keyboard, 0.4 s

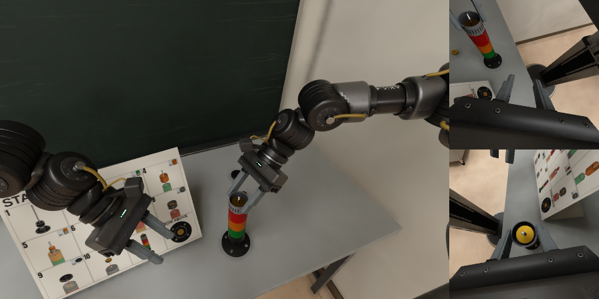R 35 434 310, -54 77 -34, -53 0 85, 49. L -124 417 190, 63 77 -15, -22 0 -97, 40. Base. Head -17 41. Camera 658, 0 66 75, 100 0 0

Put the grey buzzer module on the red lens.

R> f3 e5 x7
